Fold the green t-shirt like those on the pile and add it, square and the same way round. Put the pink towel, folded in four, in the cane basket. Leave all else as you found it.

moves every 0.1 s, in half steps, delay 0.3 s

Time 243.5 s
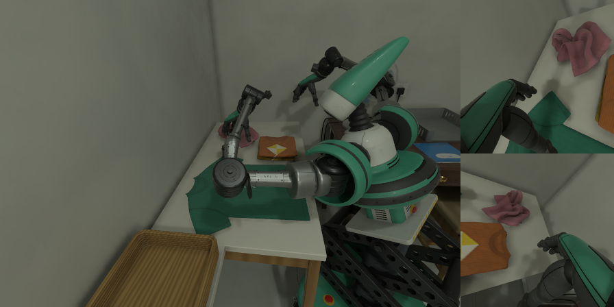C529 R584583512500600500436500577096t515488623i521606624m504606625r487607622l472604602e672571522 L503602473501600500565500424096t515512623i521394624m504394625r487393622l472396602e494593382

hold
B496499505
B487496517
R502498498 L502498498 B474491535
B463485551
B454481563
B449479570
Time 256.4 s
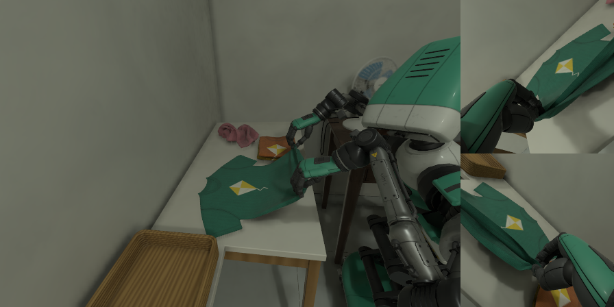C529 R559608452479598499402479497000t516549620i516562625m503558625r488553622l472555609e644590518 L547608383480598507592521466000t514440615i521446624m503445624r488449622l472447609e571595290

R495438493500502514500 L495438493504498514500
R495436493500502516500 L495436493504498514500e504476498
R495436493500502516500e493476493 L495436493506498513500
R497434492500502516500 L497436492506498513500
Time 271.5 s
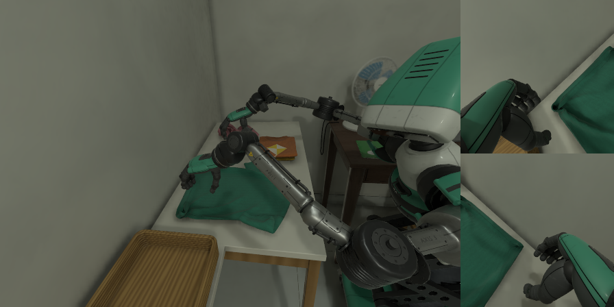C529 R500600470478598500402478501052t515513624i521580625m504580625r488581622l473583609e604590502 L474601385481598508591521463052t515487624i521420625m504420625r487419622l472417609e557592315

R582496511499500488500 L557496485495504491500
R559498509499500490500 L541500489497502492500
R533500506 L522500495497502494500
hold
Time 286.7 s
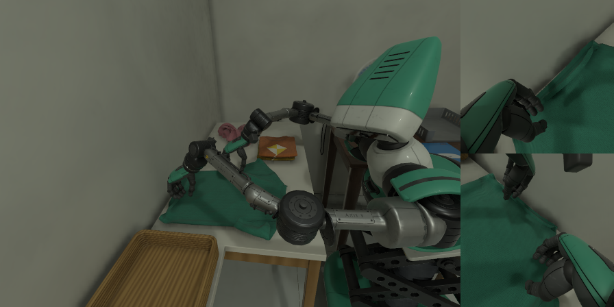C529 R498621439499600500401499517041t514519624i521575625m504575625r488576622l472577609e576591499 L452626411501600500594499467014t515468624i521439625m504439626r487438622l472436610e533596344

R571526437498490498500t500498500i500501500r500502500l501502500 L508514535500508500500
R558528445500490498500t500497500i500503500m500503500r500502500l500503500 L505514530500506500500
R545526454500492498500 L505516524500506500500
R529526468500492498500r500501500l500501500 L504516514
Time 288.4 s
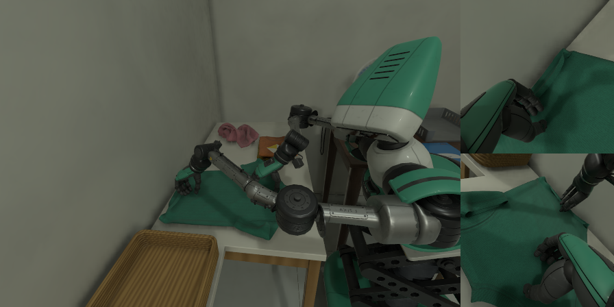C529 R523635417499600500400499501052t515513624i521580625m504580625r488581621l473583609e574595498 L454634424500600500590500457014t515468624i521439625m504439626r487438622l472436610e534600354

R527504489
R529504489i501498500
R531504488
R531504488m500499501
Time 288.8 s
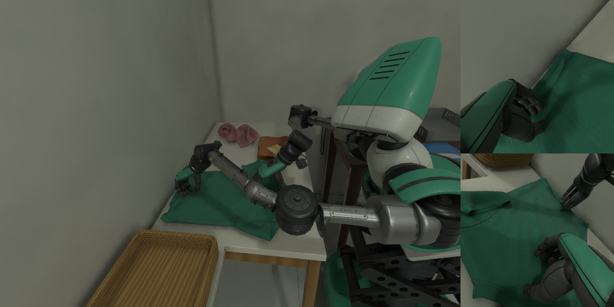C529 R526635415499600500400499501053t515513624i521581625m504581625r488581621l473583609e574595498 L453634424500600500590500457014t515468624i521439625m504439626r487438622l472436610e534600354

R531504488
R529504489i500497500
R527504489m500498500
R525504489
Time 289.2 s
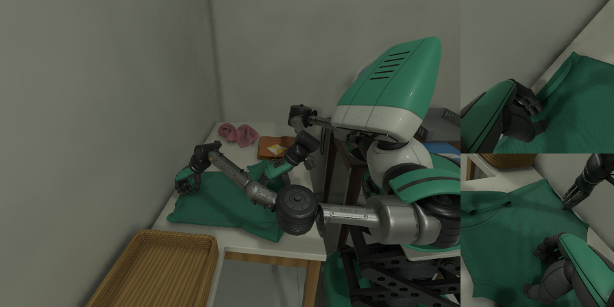C529 R532635413499600500400499501053t515513624i522581625m505581625r488581621l473583609e574595497 L453634424500600500590500457014t515468624i521439625m504439626r487438622l472436610e534600354

R521504491i499498500 Lm500499500
R515504494m500497500
R510504497
Ri500499500
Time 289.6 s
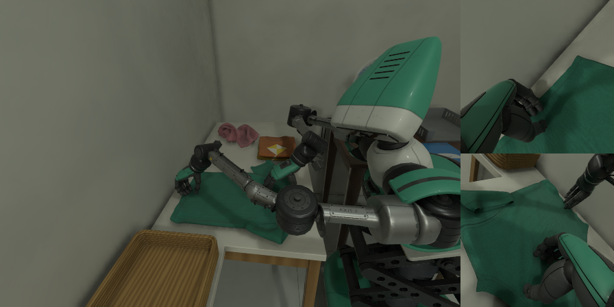C529 R537635411499600500400499501052t515513624i522580625m504581625r488581621l473583609e573594496 L454634424500600500590500457014t515468624i521439625m504439625r487438622l472436610e534600354

hold
hold
Ri500500499
hold
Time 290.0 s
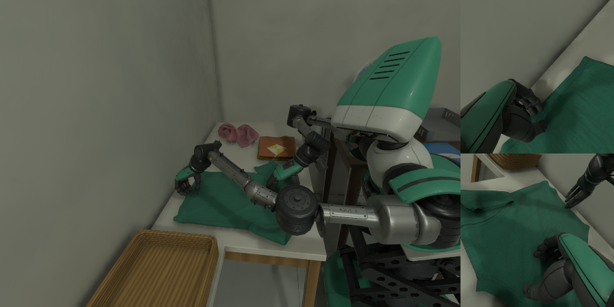C529 R539635410499600500400499501051t515513624i521579625m504580625r488581621l473583609e572594495 L453634424500600500590500457015t515468624i521439625m504438625r487438622l472436610e534600354

Li500499500r500499500
R502500500m499499501 L500496500
R502496500i500501501 L502492500500502500500t500501500i500499500m500499500l500499500
R502488500 L502484498502504500500i500498500m500498500r500499500
R500480500m500499500 L502478496502506500500i500499500m500499500
R498474502m500500499 L501476494500508500500t500502500i500498500m500498500r500498500l500498500
R498472502m501501499 L503476494500510500500t500501500i500499500m500499500r500499500l500499500
R496470504 L503478494500512500500t500503500i500497500m500497500r500497500l500497500
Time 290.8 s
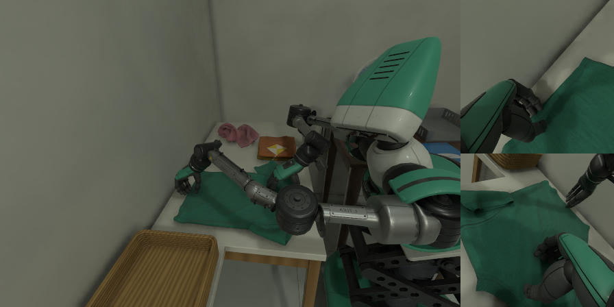C529 R539634410500600500400500501052t515513624i521580625m503579626r488581621l473583609e572594495 L454633424500600500590500456016t515469624i521438625m504438625r487437622l472435610e534599353

R496470504 L503482492500514500500t500501500i500499500m500499500r500499500l500499500
R495468507500498500500 L503484490500516500500t500503500i500497500m500497500r500497500l500497500e498490486
R495468509500496500500t500501500 L503486488500516500500t500501500i500499500m500499500r500499500l500499500
R495470511500494500500i500499500l500499500e514484513 L504486485500518500500t500503500i500497500m500497500r500497500l500497500
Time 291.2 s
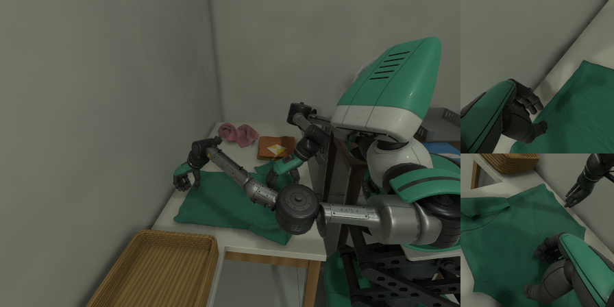C529 R538629411500600500400500501052t515513624i521580626m504580625r488581621l473583609e573592495 L454628423500600500587500450020t515470624i521436625m504436625r487435622l472433610e533598352

R496468515500494500500 L504486485500520500500t501501500i500499500m500499500r500499500l500499500
R494468517500494500500m500499500r500499500 L504484483500522500500t501503500i500497500m500497500r500497500l500497500
R494468519500492500500m499500500 L504486483500522500500t500501500i500499500m500499500r500499500l500499500
R492468519500490500500t500503500i500498500m500499500l500499500 L506488481500524500500t500503500i500497500m500497500r500497500l500497500
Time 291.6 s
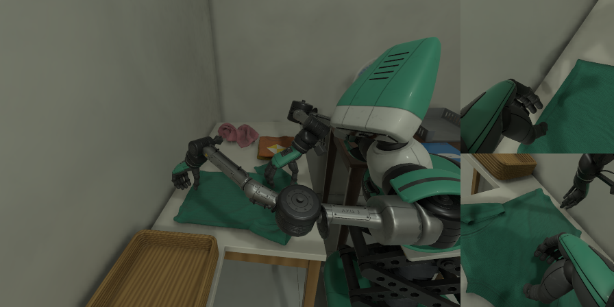C529 R537622412500600500400500498052t515514624i521580626m504580625r488581621l473583609e574589497 L455626421500600500580500440024t514473624i521433625m504433625r487433622l472431610e533596349

R493468523500490500500t500508499i500496500m500499500r500498500 L505488477500526500500t500501500i500499500m500499500r500499500l500499500
R491466525500490500500t500502500i500499500l500499500 L505488475500528500500t500503500i500497500m500497500r500497500l500497500
R491466527500488500500i500499500r500499500 L505490475500530500500t500501500i500499500m500499500r500499500l500499500
R491466527500486500500m500498500r500499500l500498500 L507492475500532500500t500503500i500497500m500498500r500497500l500497500
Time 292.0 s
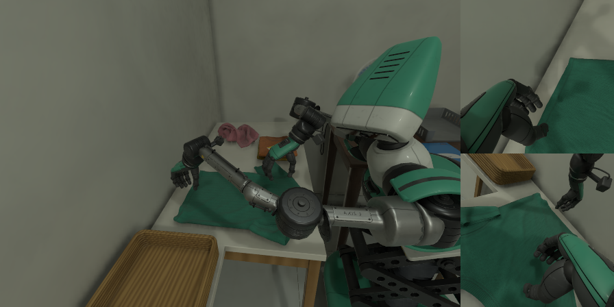C529 R536616416500600500400500493050t515514624i521579626m504580625r488580621l473582609e578587500 L455623417500600500570500428029t515475624i521431625m504431625r487431622l472429610e533596347

R489466529500484500500t500499500i500499500m500499500l500499500 L505492473500534500500t500501500i500499500m500499500r500499500l500499500
R490466533500484500500t500502500r500498500l500498500 L504492469500534498500t500503500i500498500m500497500r500497500l500497500
R490466533500484500500t500507499i500496499m500499500r500498500l500498500 L506492469500536498500t500501500i499500500m500499500r501500500l500499500
R490466533500484500500t500502500i500499500m500499500 L509494471500536500500t500503500i500498500m500498500r500498500l500497500
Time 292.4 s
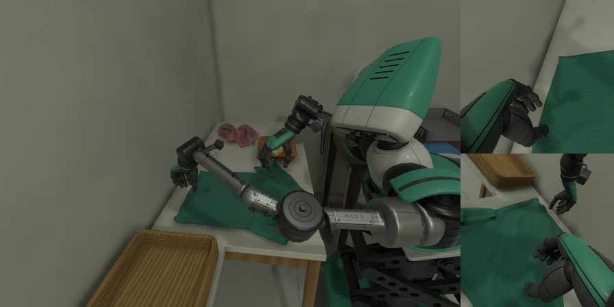C529 R534609421500600500401500484046t515517624i521577626m504578625r488578622l473581609e582587504 L457621412499600500553500415033t515477624i521429625m504429625r487428622l472426610e533596344

R490468531500486500500t500505500i500496500m500498500r500499500 L507496473500534500500t500501500i500499500m500500499r500500499l500500499
R493474527500488500500t500497500i500501500m500498500 L505498477500528500500t500502500i500498500m500498500r500498500l500498500
R494480521500490500500t500498500 L504498481500522500500t500502500
R495488513 L505500487500514500500
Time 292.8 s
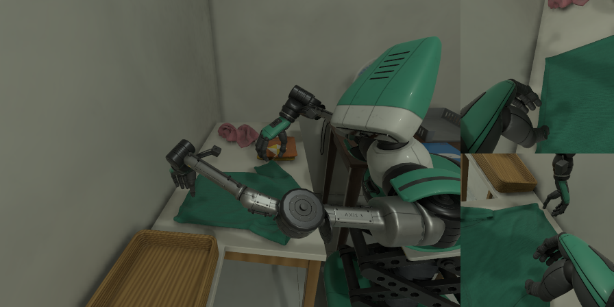C529 R532602428500600500404500473040t515521624i521575625m504577625r488576622l472578609e586588507 L458620406500600500531500405037t515479624i521427625m504427626r488426622l472424610e533595346

R498496504500498500500
hold
hold
hold
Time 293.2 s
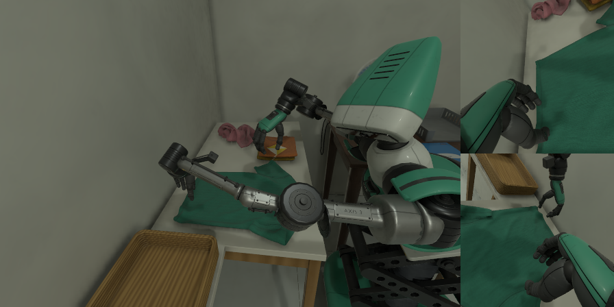C529 R530598433500600500406500467041t515519624i521575625m504575625r488576622l472578609e588588509 L459619403500600501515501401041t515481624i521425625m504425625r488425622l472422610e533593348

B500500498
B502501489
B505502472
B508503454
B510504440
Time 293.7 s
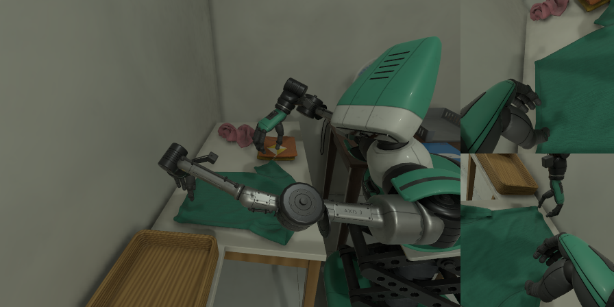C529 R530598433500600500406500467041t515519624i521575625m504575625r488576622l472578609e588588509 L459620403500600500515500401042t515482624i521425625m504425625r488425622l472422610e533593348

B511505433
B511505432
B510504438
B508503450
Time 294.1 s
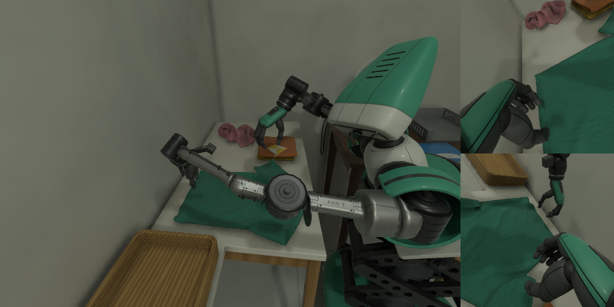C529 R533598445500600500403500478041t515519624i521575625m504575625r488576622l472578609e599588514 L459620423500600501504501400042t515482624i521425625m504425625r488425622l472422610e527593361

L500498500 B505502466
hold
hold
hold
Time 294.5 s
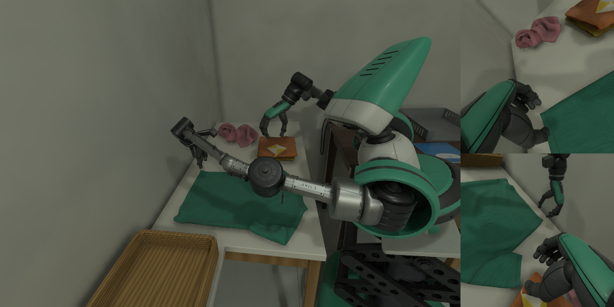C529 R540598464500600500400500495041t515519624i521575625m504575625r488576622l472578609e617588520 L463620455500600500486500401042t515482624i521425625m504425625r488425622l472422610e519593382

hold
hold
hold
hold
